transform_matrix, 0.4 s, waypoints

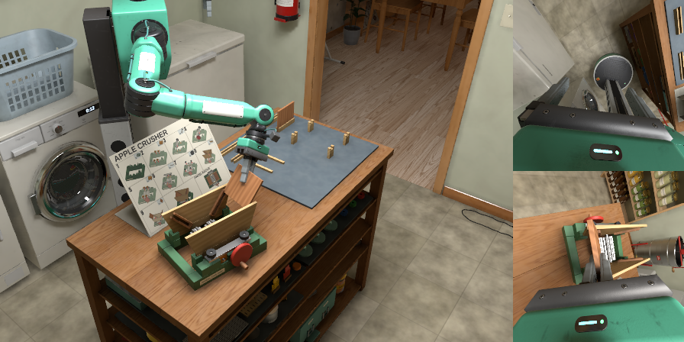R 310 -787 221, -37 -57 -74, -70 -35 62, 7. L 352 278 429, -1 0 -100, 0 -100 0, 110. Base. Camera 69 -2018 1138, 18 80 -58, 98 -22 0
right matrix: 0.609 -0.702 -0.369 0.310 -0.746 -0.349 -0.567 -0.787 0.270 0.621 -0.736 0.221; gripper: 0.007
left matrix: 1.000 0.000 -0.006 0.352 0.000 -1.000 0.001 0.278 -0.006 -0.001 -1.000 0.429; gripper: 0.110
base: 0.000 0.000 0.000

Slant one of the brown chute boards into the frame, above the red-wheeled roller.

right matrix: 0.609 -0.703 -0.368 0.306 -0.746 -0.348 -0.568 -0.789 0.271 0.620 -0.736 0.217; gripper: 0.000
